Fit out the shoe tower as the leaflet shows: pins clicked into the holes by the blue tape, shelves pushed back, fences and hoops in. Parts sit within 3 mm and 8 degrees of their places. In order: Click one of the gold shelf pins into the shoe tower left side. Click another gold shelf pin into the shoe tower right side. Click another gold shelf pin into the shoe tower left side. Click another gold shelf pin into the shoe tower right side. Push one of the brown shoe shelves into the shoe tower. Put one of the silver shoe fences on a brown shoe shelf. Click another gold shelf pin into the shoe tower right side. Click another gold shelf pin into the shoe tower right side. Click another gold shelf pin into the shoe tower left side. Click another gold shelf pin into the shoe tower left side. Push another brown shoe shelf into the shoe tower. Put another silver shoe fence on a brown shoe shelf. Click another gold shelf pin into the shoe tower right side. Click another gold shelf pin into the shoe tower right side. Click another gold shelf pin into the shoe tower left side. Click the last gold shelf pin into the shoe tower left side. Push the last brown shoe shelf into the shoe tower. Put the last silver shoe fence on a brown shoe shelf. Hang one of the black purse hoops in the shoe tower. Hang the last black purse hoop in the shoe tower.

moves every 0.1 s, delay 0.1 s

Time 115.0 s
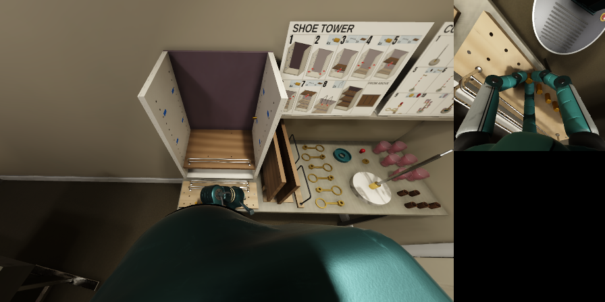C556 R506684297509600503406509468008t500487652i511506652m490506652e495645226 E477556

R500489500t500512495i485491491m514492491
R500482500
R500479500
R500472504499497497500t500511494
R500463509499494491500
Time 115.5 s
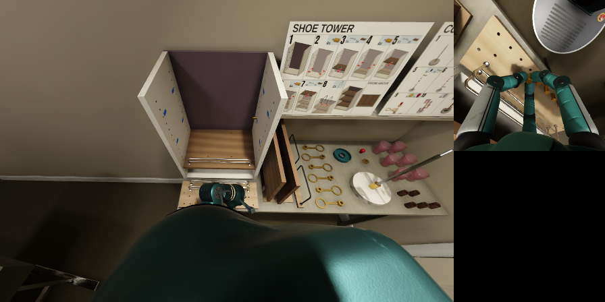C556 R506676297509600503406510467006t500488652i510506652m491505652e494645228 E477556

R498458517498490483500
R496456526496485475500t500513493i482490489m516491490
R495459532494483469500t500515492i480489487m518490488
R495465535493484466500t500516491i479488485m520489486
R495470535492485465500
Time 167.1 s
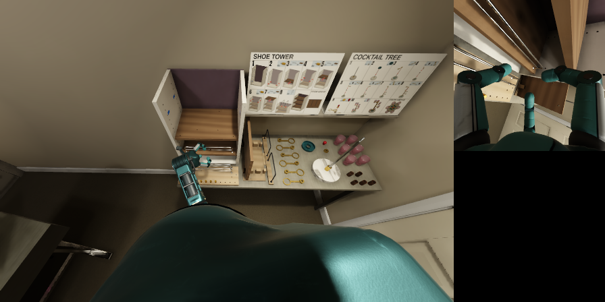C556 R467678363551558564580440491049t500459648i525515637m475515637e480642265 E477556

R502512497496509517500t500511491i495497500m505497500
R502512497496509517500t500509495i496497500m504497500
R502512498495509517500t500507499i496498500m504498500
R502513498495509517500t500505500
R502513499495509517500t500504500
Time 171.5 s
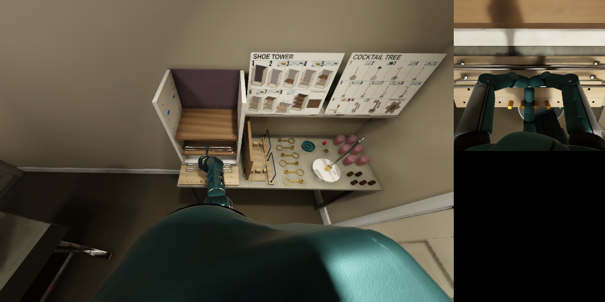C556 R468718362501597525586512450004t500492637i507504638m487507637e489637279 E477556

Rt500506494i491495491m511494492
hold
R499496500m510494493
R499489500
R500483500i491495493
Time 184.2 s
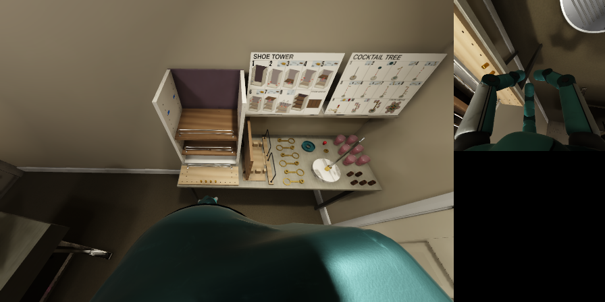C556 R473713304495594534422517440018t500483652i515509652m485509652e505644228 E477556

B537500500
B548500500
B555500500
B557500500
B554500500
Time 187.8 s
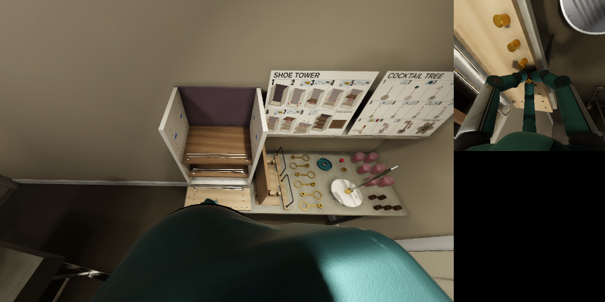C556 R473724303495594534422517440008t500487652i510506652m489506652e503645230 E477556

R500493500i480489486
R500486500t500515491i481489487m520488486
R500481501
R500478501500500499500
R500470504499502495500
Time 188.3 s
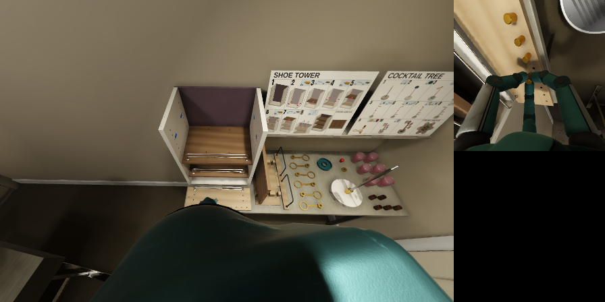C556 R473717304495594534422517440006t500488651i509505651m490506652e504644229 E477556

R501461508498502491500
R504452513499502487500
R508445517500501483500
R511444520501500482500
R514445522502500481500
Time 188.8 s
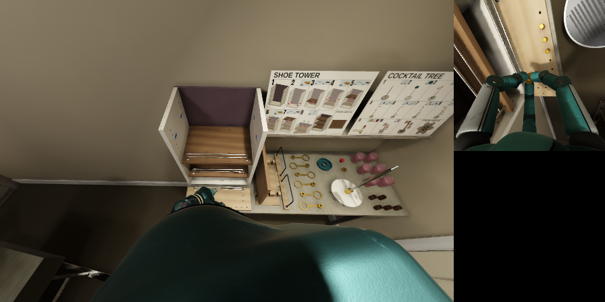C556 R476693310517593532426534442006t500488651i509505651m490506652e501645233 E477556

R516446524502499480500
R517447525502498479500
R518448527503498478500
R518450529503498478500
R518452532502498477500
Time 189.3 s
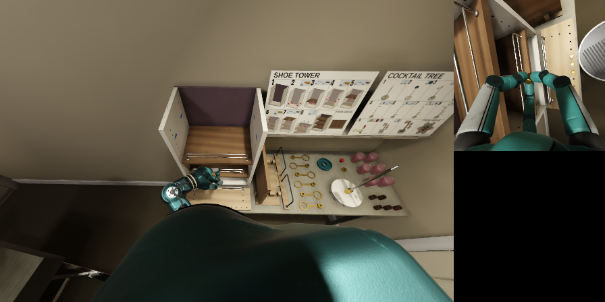C556 R486663324549579537445561442006t500488651i509505651m490506652e491646243 E477556

R518454535501497477500
R518459539500496477500
R518464544500496478500
R518470549499496479500
R517477553498496479500
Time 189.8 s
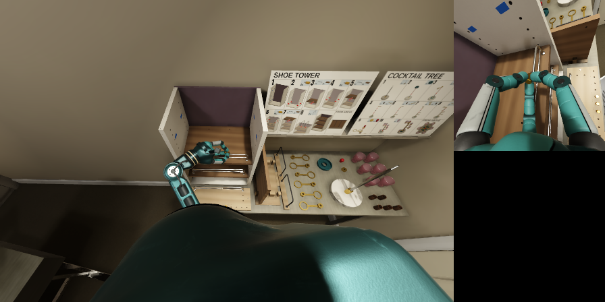C556 R498638348576550541481577439006t500488651i509505651m490506652e482643260 E477556

R516483557497496480500
R514487558496497481500
R514490557495500482500
R513493554495502483500
R511496546495505485500
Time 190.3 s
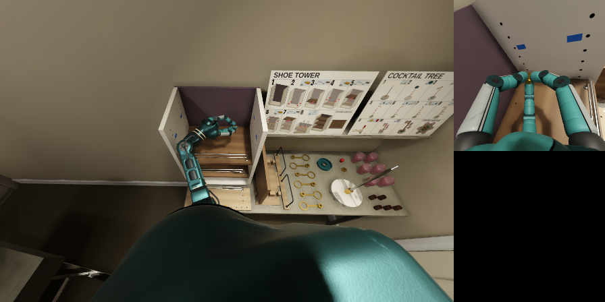C556 R506630375589526538507574433006t500488651i509505651m490506652e479637277 E477556

R511499536495507488500
R514500526495508491500
R518500518496508492500
R522499510498506495500
R525500504499503498500
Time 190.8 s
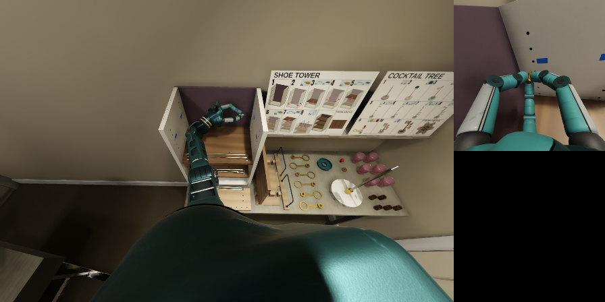C556 R515628391597509523512566425006t500488651i509505651m490506652e477618302 E477556

R523501501
R517501499
R509500499
hold
hold
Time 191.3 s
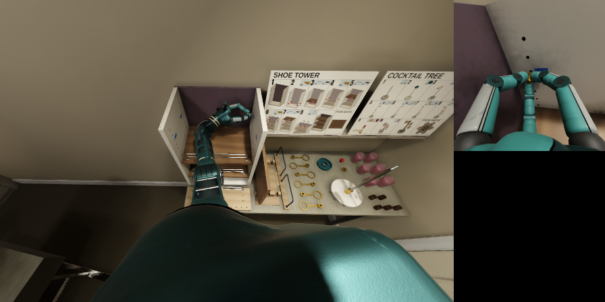C556 R523629391597509522511565425006t500488651i509505651m490506652e481620302 E477556

hold
R500501502499502499500
hold
R501500502500502499500
R502500501m519487486
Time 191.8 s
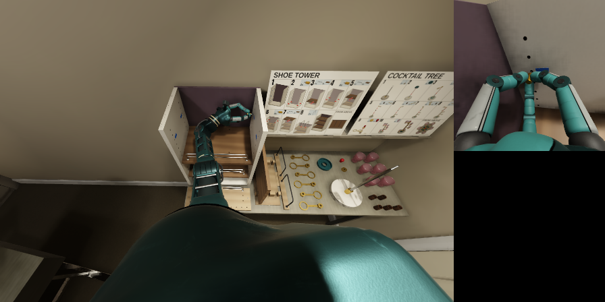C556 R523629391598508520510564424006t500488651i509505651m490506652e480617304 E477556

R504499500m519487486
R505500499m519487486
R506500499m519487487
R506500499m519487487
Rm519487487
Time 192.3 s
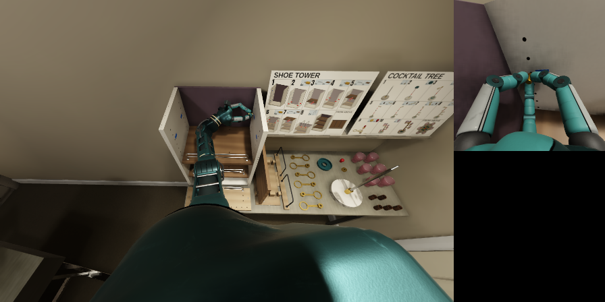C556 R525629391598507519510565424006t500488651i509505651m490506652e481617305 E477556

R505500500m519487487
Rm519487487
Rm519487487
R505500499t500518489i478487483m523485482
R509500499t500528481i467481470m533479469
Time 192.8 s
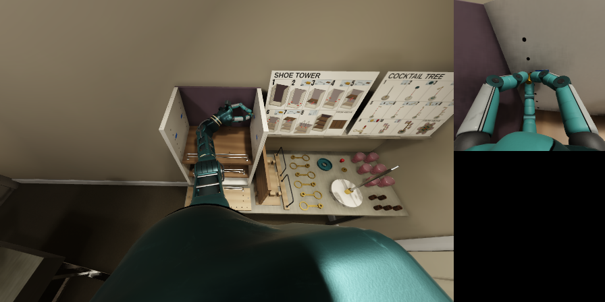C556 R525629391598507519510565424006t500488651i509505651m490506652e482617305 E477556

R514500498t500529479i466480467m535478466
R518501497i466480468m535478466
R522501497m535478466
Rm535478467
hold
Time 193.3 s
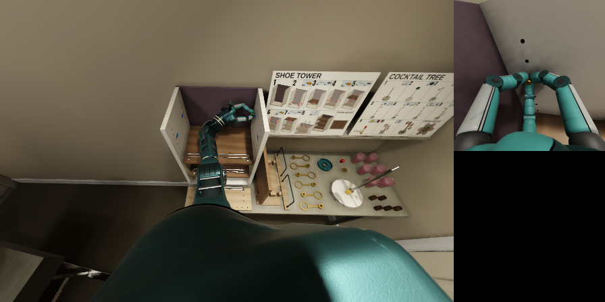C556 R529629391598507520511564424004t500489651i508505650m490506651e485619303 E477556

R509501498
R501500499
R500500499
R501500499
R501500499
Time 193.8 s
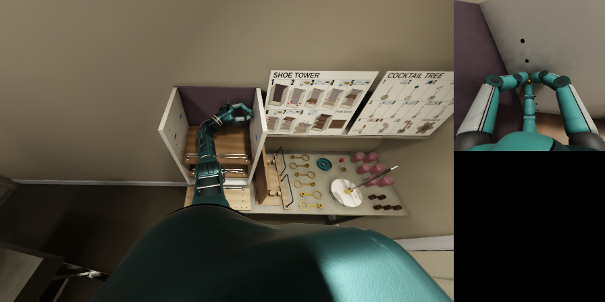C556 R526629391598507520510565424004t500489651i508505650m490506651e482618303 E477556

R500500499500500500500
hold
hold
R499500500t500523486i472484478m529483477
R497500501t500508496i490494494m511494494
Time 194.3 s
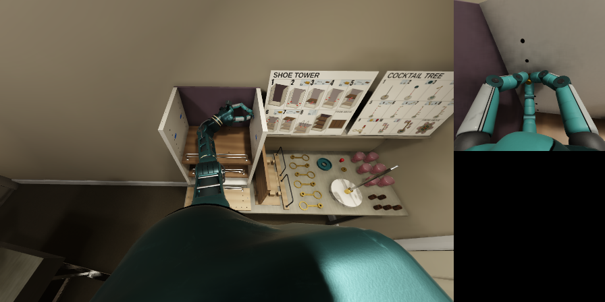C556 R526629391598507520510565424005t500489651i509505650m490506651e482618304 E477556

R491500501t500499500i500500499m500500501
R483500501t500499500i501500500m499500500
R476500501t500499499i501500499m499501499
R473500499500499501500t500499499i500500499
R473499494502497503500t500498500i503502500m497502500
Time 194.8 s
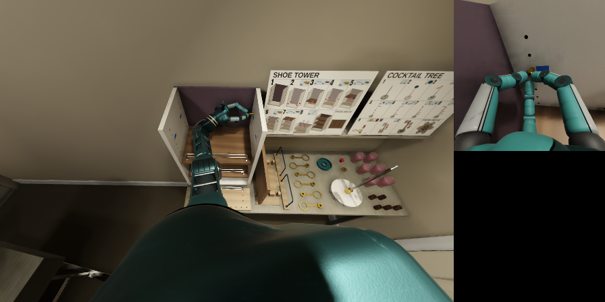C556 R519629391598508520510565424008t500487651i510506651m489506651e479615305 E477556

R475500488503496505500t500497501i504502501m497502501
R482501481503494507500i504502502m497502501
R489501474503493508500t500497502
R492502464503493510500t500498501i502501501
R491503457503495512500
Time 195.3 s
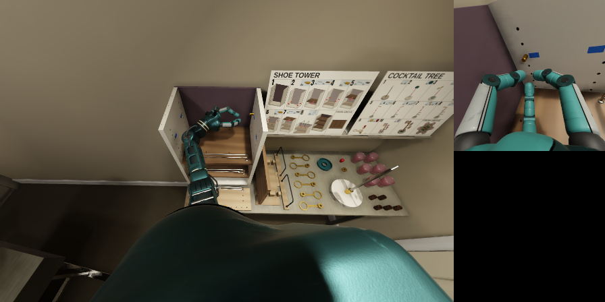C556 R509630382594518530509569429017t500483652i514508652m485508652e476628292 E477556

R490505448503497515500
R489508442502500517500
R489512440500502518500
R488517441498503519500
R487525445496503520500
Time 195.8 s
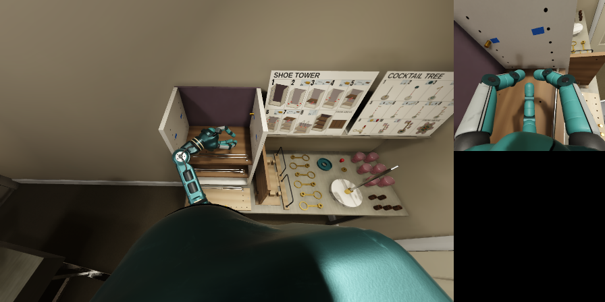C556 R503636353583545534490571430018t500482652i515509652m485509652e481641266 E477556

R486533450495504521500
R486540456494503522500
R485546462493502523500
R485550466493502523500
R485551469492502522500
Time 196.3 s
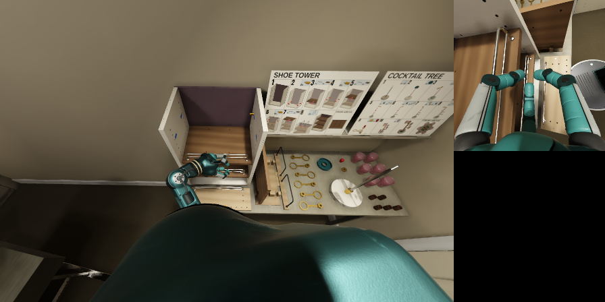C556 R494658328558577525462553425018t500482652i515509652m485509652e487645249 E477556

R485552472492501521500
R485554474493501521500
R486555475493501521500
R486556476493501520500
R487557478495501518500
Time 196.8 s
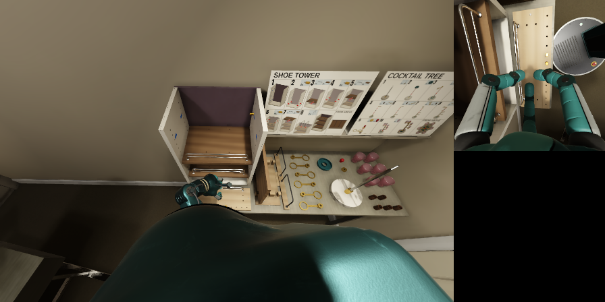C556 R484691311521597511444521420018t500482652i515509652m485509652e497646234 E477556

R489558481497501515500
R493553486498500512500
R496545490500499509500
R498534495
R499525498501500502500
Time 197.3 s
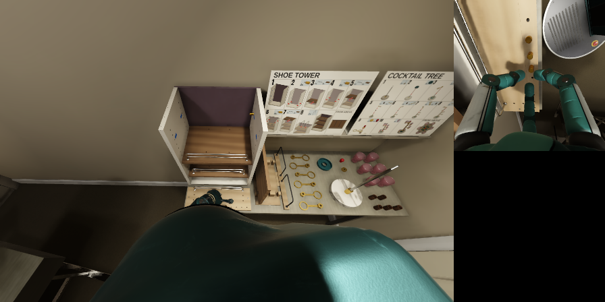C556 R480716304502600508441508420018t500482652i515509652m485509652e499645229 E477556

R499520500
R500516500500500500500
R500509501
hold
hold
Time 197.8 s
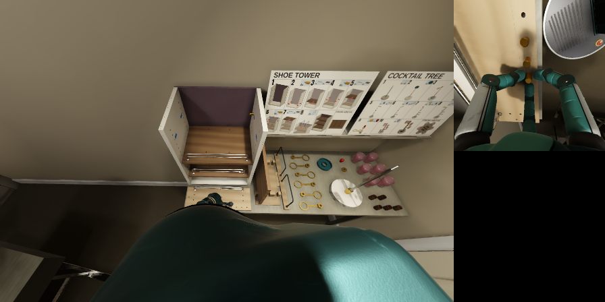C556 R480724304501600508441507420018t500482652i515509652m485509652e498645230 E477556

hold
Rt500505500i496498500m504498500
hold
Rt500505500i496498500m504498500
Rt500505500i496497500m504498500
Rt500500499i499500500m504498500
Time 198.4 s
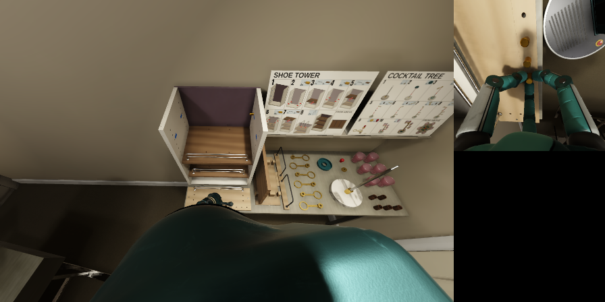C556 R480724304501600509441508420010t500487653i512507653m489506653e498645230 E477556

Rt500501499i498499499m501499499
Rt500508496i490494494m508495495
Rt500513494i484491490m514492491
R500496500t500513494i484491490m514492491
R500489500m514492491
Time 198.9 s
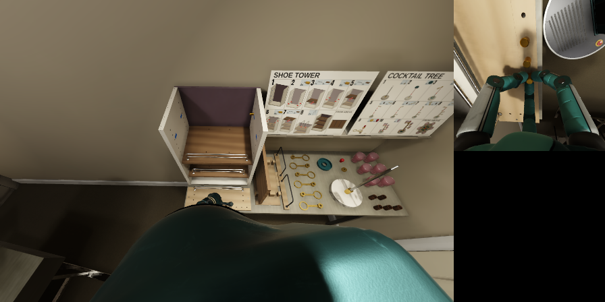C556 R480724304501600508441508420006t500489652i511506652m490506652e498645230 E477556

R500484500i485491491
R500481500
R500475501500500498500
R501467504499499496500
R502457509499498491500
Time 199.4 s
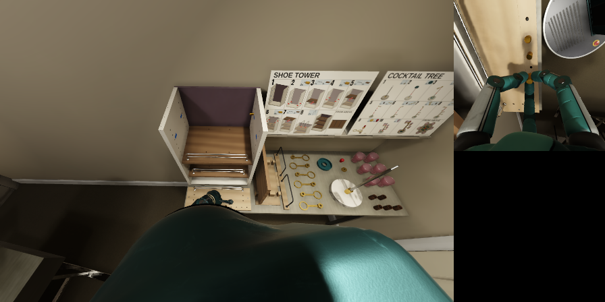C556 R480713304503600509441509419006t500489652i511506652m491505652e499645228 E477556

R503449515500497485500i484490490m515492491
R504445519501496480500t500514492i482489488m517490489
R506445523502495476500t500516491i480488486m519489487
R507446526502495473500i479488486
R507448527502496471500
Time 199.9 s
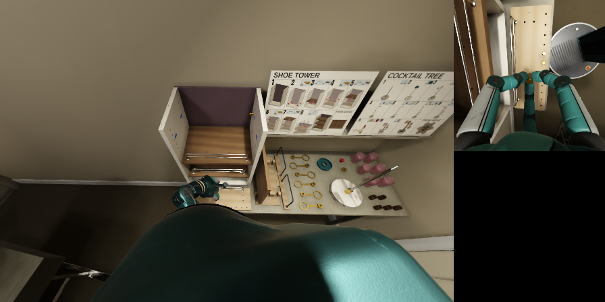C556 R484685314535593512454528416006t500489652i511506652m491505652e495646238 E477556

R508449528502497470500
R508449528501497469500
R509450529501497469500
R511451530501498468500
R514452530500500468500
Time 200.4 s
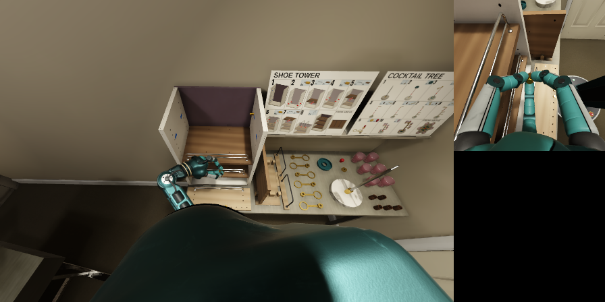C556 R490656329579559517481549415006t500489652i510506652m491505652e483645253 E477556

R517454531499501468500
R522460530499503471500
R527468528499504475500
R533477523499505481500
R540485518499506486500
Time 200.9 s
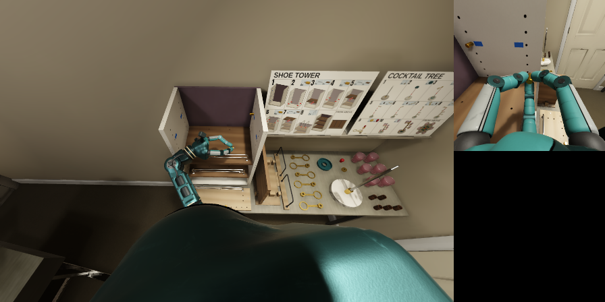C556 R502633345599511511504551414006t500489652i510506652m491505652e478641265 E477556

R540491512500505491500
R533496506500503496500
R525499502t500514493i483489489m517491489
R519500500t500511494i486491491m513492491
R512500499i486491491
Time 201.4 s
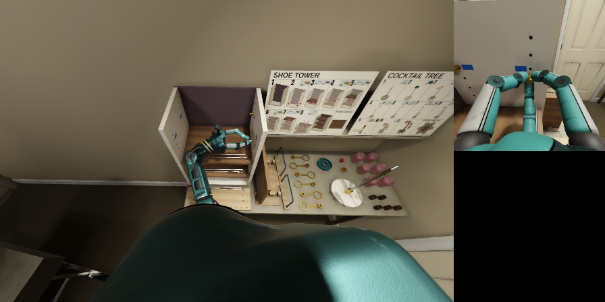C556 R520629349600500504503550413006t500489652i511506652m491505652e483641269 E477556

R506500499i485491491
Rm514492492
hold
hold
R501500501500501500500
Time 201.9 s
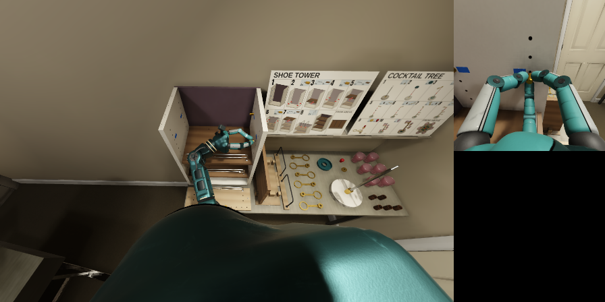C556 R522629349600500504504550413006t500489652i511506652m490505652e484641268 E477556

R502500501
R504500501500501499500
R506500500
R506500499
R506500499t500512494i484490490m515492491
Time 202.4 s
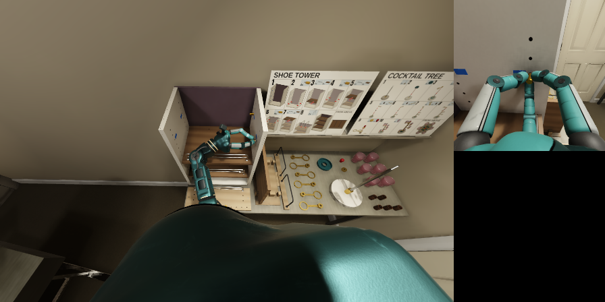C556 R524629349600499503503550413006t500489652i511506652m491505652e485641269 E477556

Rt500514493i482489489m517490489
Rt500515492i481488487m519489488
Rt500516491i480487486m520489487
Ri480487486
R505500500t500519489i476485482m523487483
R510501499t500529480i466479468m533481469
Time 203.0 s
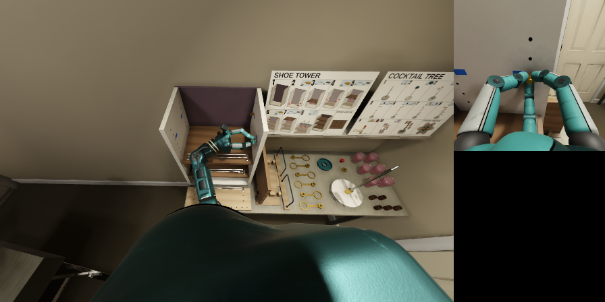C556 R525629349600499503503550413006t500489652i510506652m491505651e485641269 E477556

R515501498t500530478i464478465m535480466
R518501497t500530478i464478466
R521501496i464478466m535480468
R521501497
R516501497
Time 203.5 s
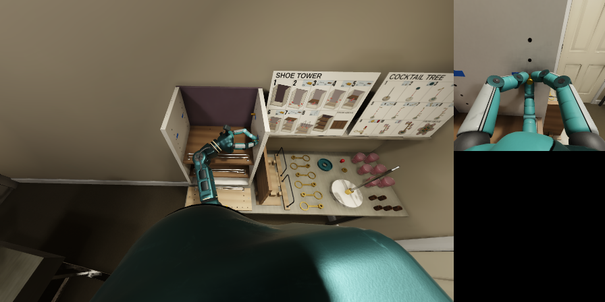C556 R529629349600499504504550413004t500490651i510506651m492505650e489642267 E477556

R508501498
R501500499
R500500499
R500500499
Rm535480467
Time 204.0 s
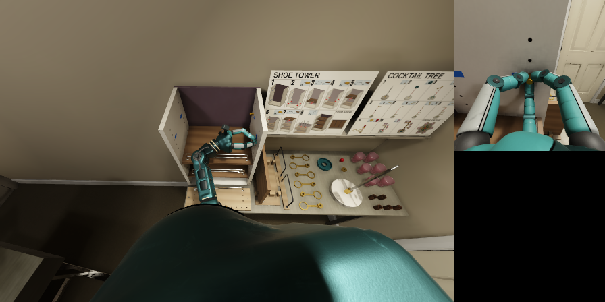C556 R526629349600499503503550413004t500490651i510506651m492505650e485641268 E477556

R500500499
Rt500524485i470483476m528484477
R499500500t500509496i489493494m511494494
R497500500t500499500i500500501m500500501
R491500501t500499500i501500500m499500500
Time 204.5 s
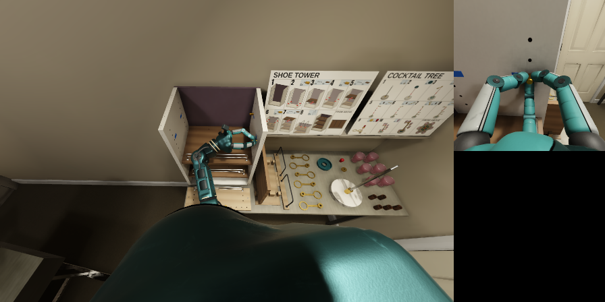C556 R526629349600499503503550413005t500489652i510506652m491505651e485641269 E477556

R484500501t500499499i501501499m499501499
R478500500t500499499m499501499
R476500499500499501500t500498499i501501498
R470502495500498504500t500497500i502501500m497502500
R464505491499496507500t500497501i503501501m496502501
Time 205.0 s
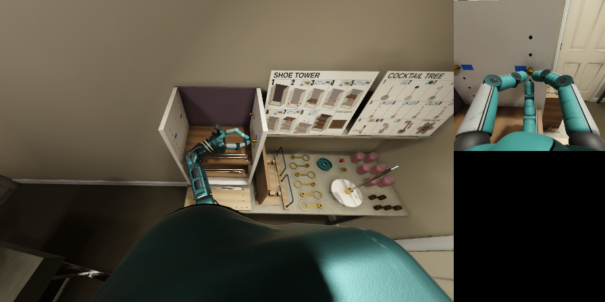C556 R517629349600500503503550413010t500486651i512507651m489506651e482640270 E477556

R465511485498495512500t500497501
R469518478497495517500t500498501
R475529473496495523500
R481539470496496529500
R487546469495497532500
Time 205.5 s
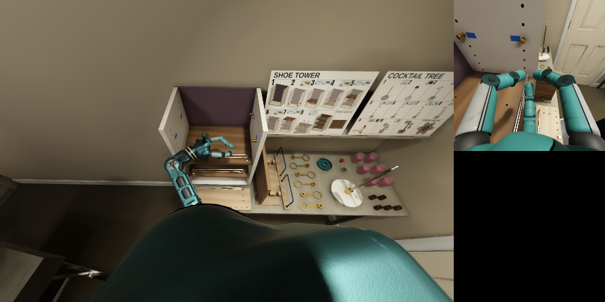C556 R500639340596527512498546411017t500483652i515508652m486508652e479642262 E477556

R491549470494498533500
R494551470493499534500
R495553470492500533500
R495554471492501532500
R495554471493501531500
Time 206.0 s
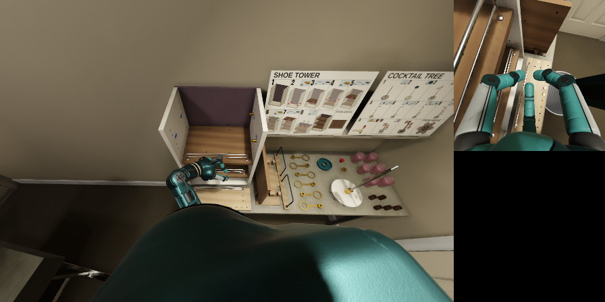C556 R494667323562578509478528407017t500482652i515508652m485508652e488646248 E477556

R495554472493502530500
R495555474493502529500
R495556477494503525500
R495557480495503521500
R496552486497502515500
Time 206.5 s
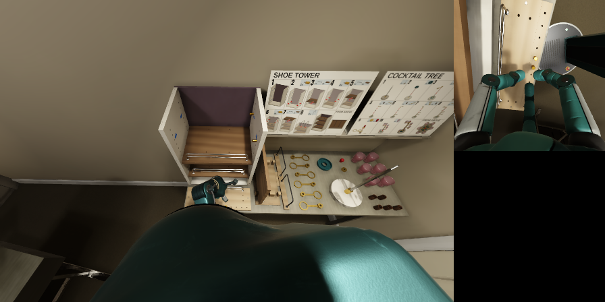C556 R490698309513599495466500406017t500482652i515508652m485508652e495645232 E477556

R497544492498502509500
R499534496499501504500
R500525499
R500519500
R500516500
